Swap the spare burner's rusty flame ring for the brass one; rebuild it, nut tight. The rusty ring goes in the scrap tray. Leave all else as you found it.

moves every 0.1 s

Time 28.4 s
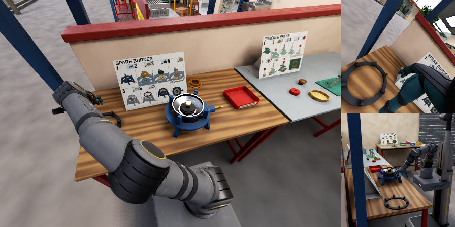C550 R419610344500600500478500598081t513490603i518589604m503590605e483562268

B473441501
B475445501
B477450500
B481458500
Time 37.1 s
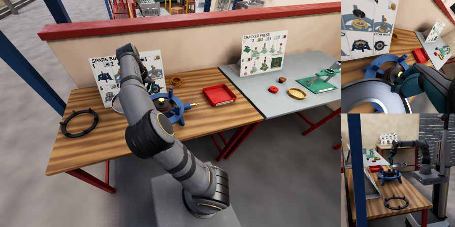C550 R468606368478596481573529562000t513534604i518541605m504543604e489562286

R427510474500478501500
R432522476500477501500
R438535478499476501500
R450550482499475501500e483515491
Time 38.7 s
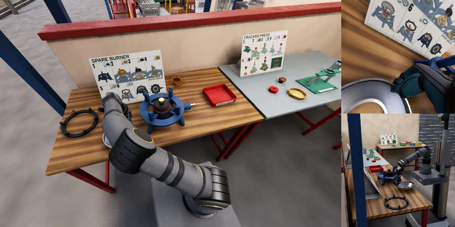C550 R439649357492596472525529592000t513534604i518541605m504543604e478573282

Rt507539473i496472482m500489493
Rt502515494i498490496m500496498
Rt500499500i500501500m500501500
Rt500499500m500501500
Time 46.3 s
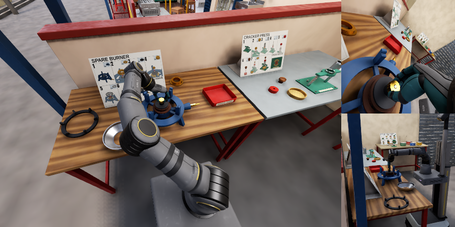C550 R489623375500600501599500512022t514521605i518556606m503554605e479576292

R501500500500469500500t502528489i499480492m500491497
R501500501500468500500t500529489i499479492
R501500501500467500500
R500500502500467500500t496529489m501493497
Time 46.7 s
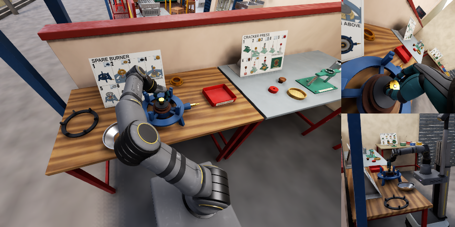C550 R489623375500600500590500543020t520522604i519556606m502552604e481570284

R500500502500467500500
R500500502500467500500t493528489i498478492m502494497
R500500502500466500500e519477484
R500500501500466500500t492528489
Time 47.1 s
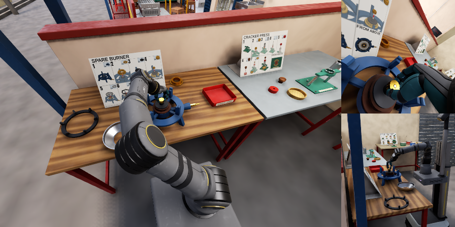C550 R489623375500600500570500571021t517522605i517557606m502553605e486563278

R501500501500468500500
R501500500500477500500t496525490i500480492
R502500500t499528489i500478492m501490496
hold
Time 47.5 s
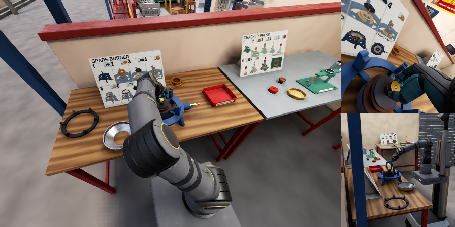C550 R488623375500600500547500588022t512521604i517556606m503555605e492558276

Ri500479492
hold
hold
R502500500500495500500t500526490i499481493
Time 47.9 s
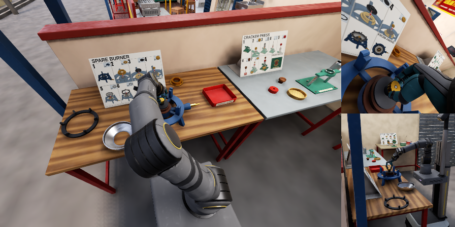C550 R488623375500600500546500589021t511522604i518556606m502555605e493557275

R502500500500486500500t500524492i499482494m502491497
R502500500499469500500t500523492i499483494
R502501500499453500500t500522493m501492497
R502501500499444500500t501521493i499484495
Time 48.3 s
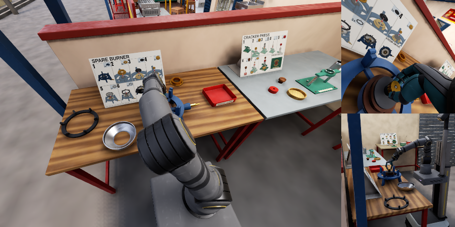C550 R488623375500600500521500598022t510521604i518556606m503555605e501552276

R502500500500443500500i499485495
R503499500500444500500t501520493
R503499500501445500500t501520494
R503499500501445501500
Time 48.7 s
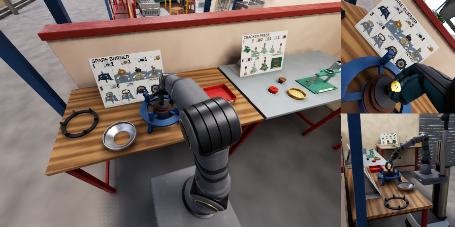C550 R488623375501600499462502593022t511521604i518556606m503555605e518547282

R502499500501441502500
R502499501500437502500
R502499501500432502500
R502499502500430502500e488525551
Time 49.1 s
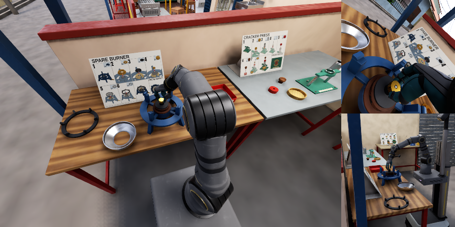C550 R488623375502600500414502552022t511522604i518556606m503555605e518550291

R502499502500429502500
R501499501499429502500t502519494m501492497
R502499501499429501500
R502500501498430501500
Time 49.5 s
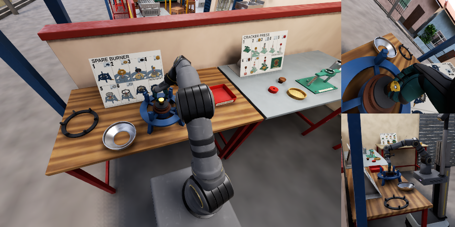C550 R488623375501600501402501479022t512521604i518556606m503555605e515560307

R502500501498446501500
R502500501498467501500
hold
hold
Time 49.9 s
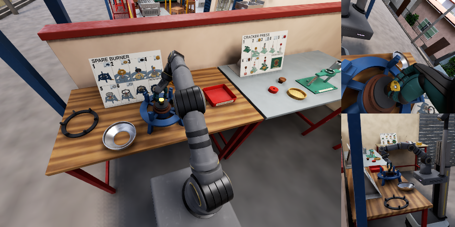C550 R488623375500600500422500438022t513521604i518556606m503554605e514569317

hold
R502499501500499500500
hold
hold
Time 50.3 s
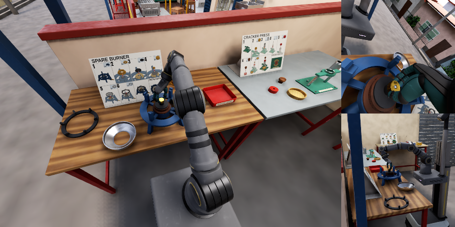C550 R488623375500600500423500436022t513521604i518556606m503555605e514569317

Rt500517495i499487496m501494498
Rt500507498i499495498m500498499
Rt500499500i500501500m500501500
Rt500499500i500501500
Rt500498500i500501500m500501500
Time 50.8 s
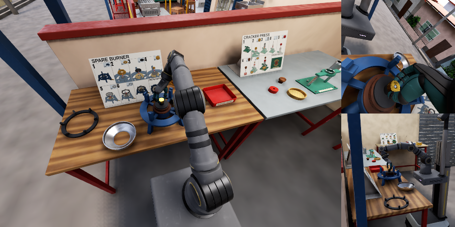C550 R488623375500600500423500436026t513519605i519558606m503557605e514570317

R501500500t500498500i500501500m500502500
Rt500496500i500504500m500505500
R501500500t500495500i499507500m500508500
Ri499505500
Rt500498500m500503500
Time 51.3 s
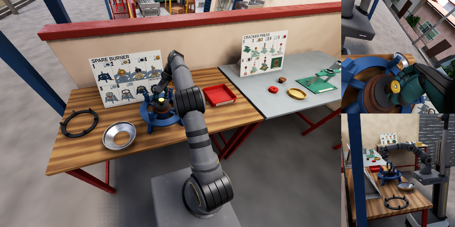C550 R488623375500600500423500436037t513515604i518565606m503564605e514570317

Ri500500499
R500500500500505500500
R500500500500512500500
R500499500500529500500e500479480
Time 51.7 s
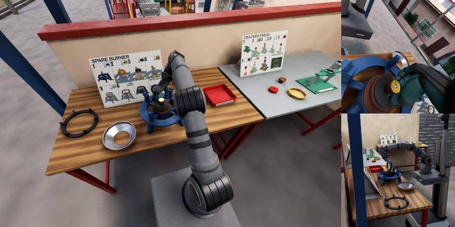C550 R488623375500600500419500441038t513514604i518564605m503564605e514569316

R501499500500548500500
R501499499500563500500
R501499499500572500500
R501499499500575501500
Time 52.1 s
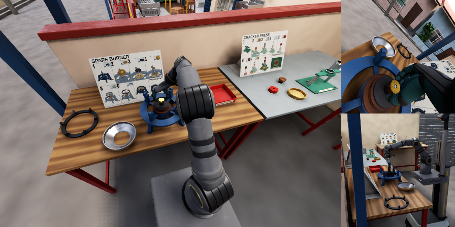C550 R488623375501600500400501502038t513514604i518564605m503564605e515558305

R501499499500576501500
R502499499500573501500
R502500499500570500500
R501500500501565500500e503488463
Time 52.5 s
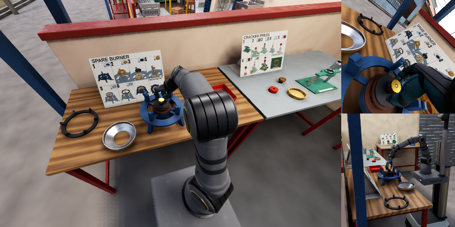C550 R489623375501600498431502572038t513514604i518564605m503564605e519549288

R500499501502561500500
R498498502502557500500e481499476
R498498502502559500500
R498497503502565500500
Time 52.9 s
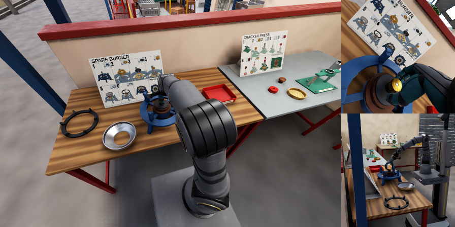C550 R488624374499600497487503599038t513514604i518564605m503564605e515548280

R499495503503571499500
R500493503503575498500
R499494502503576497500
R499496501502577497500
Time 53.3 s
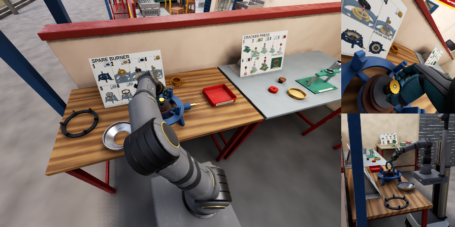C550 R489622375498600499561502579038t513514604i518564605m503564605e492558277

R499499500501577497500
R499501500500577498500
R499503499499562498500
R499503499498540498500
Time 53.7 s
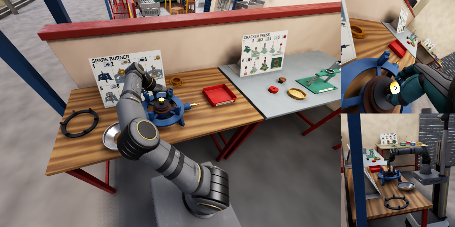C550 R489622375499600501599501516038t513514604i518564605m503564605e480574289

hold
hold
hold
R501500500500501500500
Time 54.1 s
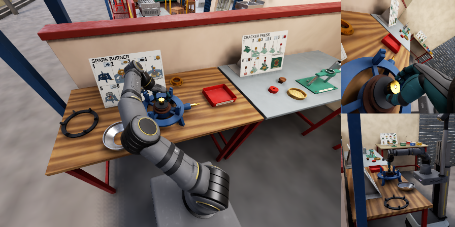C550 R488623375500600500600500504038t513514604i518564605m503564605e480578295

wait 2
Rt500501500m501499500
Rt500505500i500496501m501495500
hold
Rt500505500i500496500m500495500
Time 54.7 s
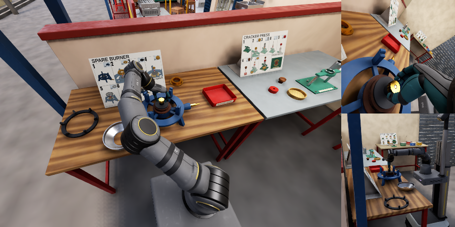C550 R488623375500600500600500504030t513518604i518561606m504560605e480578295

Rt500504500i500494500m500495500
Rt500504500i500494500m500495500
Rt500499500i500495500m500495500
Rt500502499i500498499m500499499
Rt500510498i499493498m500498499
Rt501519495i499489497m500496498
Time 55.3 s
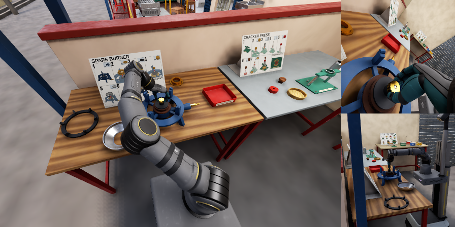C550 R488623375500600500600500504024t513520604i518557605m504556605e480578295

Rt502521494i499486496m500494498
R501500500500496500500
R501499500500491500500t502520494i499485496m500492498
R501499500500475500500
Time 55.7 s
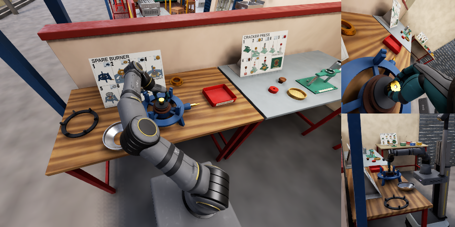C550 R488623375500600500600500510022t513521604i518557606m503555605e479578294

R501499501500456501500
R501499500500439500500e514460451
R501499500500429500500
R501499500500425500500
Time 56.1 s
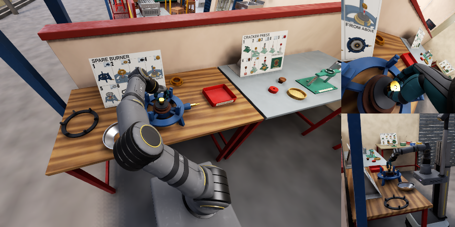C550 R489622375500600500575500566022t514521604i518556606m503555606e483567281

R501500500500424500500
R501501500500425500500
R500502499500428500500
R500501499501432501500t499521493m501495497
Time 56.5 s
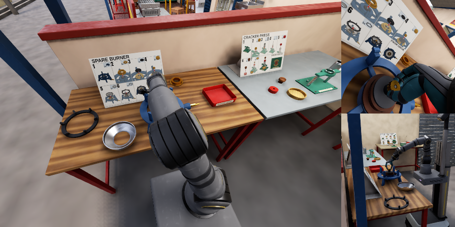C550 R488623375500600498506502600022t515521604i518557606m503554605e503551277

R500499499501437501500
R501498499502441501500
R501498500502441501500
R501498501501436501500t499518495i499485495m501492498
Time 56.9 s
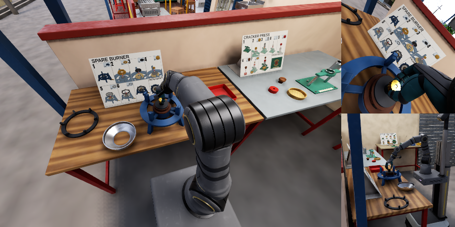C550 R488623375502600499445502584022t513523604i518558606m503557605e519547282

R501498501501431502500
R500498501500426503500
R500499501500424503500e487528556
R501499501499423503500
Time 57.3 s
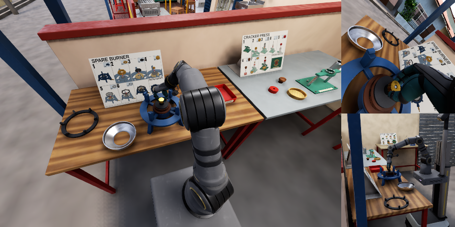C550 R488623375502600500402502522022t512521605i518557605m504556605e517552295

R501499501499423502500
R501499501499423502500t501520493m500493497
R502499501498433501500
R502499500498455501500
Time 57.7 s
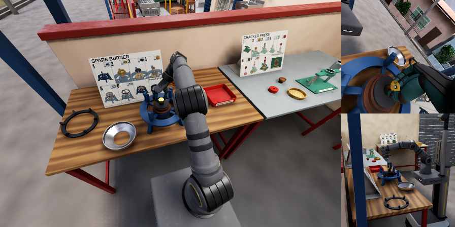C550 R488623375501600501415501447022t514521604i518557605m503555605e514565312

R502499500498476501500
hold
hold
hold
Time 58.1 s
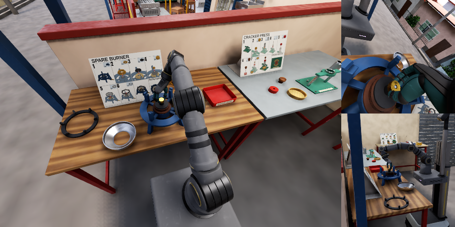C550 R488623375500600500423500436022t513522604i518557605m503555605e514569317

hold
Rt499511497i500492498m500496499
Rt500501500i500499500m500499500
Rt500499500i500501500m500501500
Rt500499500i500501500m500502500
Rt500498500i500502500m500502500
Rt500498500i500502500m500503500
Rt500494500i500506500m500507500
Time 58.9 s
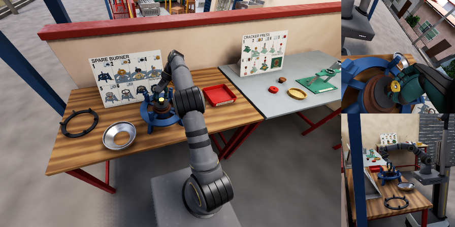C550 R488622375500600500423500436028t513519604i518560606m503558606e514570317

Rt500496500i500504500
Rt499497500m501504500
hold
R500500500500509500500
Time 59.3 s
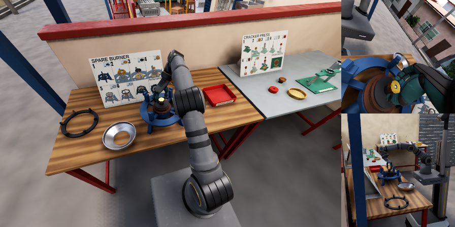C550 R488622375500600500423500436037t513515604i518564606m503564606e514570317

R500500501500529500500
R500500500501549500500e502465465
R501499500501562500500
R501499500500568500500
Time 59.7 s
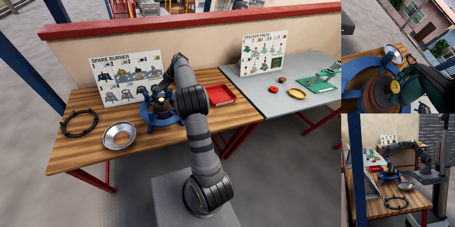C550 R488623375500600500404501471037t513515604i518564606m504564606e514562309

R502499500500570501500
R502499500500571501500
R502499499500571500500
R502499499500569500500
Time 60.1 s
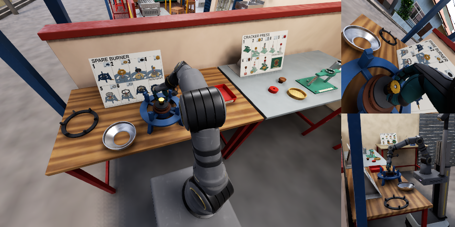C550 R488623375501600499411501545037t513515604i518564606m504564606e517551293

R501499499501564500500
R500499500502559500500
R499499501502555500500e493496477
R498498502502553501500
